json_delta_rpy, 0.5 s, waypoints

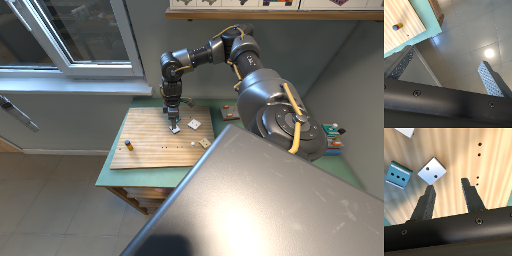R 468 -386 122, 3 7 -100, -72 70 3, 44. L 517 56 412, 0 0 -100, 0 100 0, 110. Base. Head -52 50. Camera 97 -61 663, 39 -50 -77, -79 -62 0

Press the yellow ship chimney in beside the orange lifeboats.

{"right": {"position": {"x": 107.9, "y": 187.1, "z": -9.0}, "rotation": {"roll": -4.1, "pitch": 1.3, "yaw": -0.3}}, "left": {"position": {"x": 0.3, "y": 0.7, "z": -0.6}, "rotation": {"roll": -0.1, "pitch": 0.0, "yaw": 0.0}}}
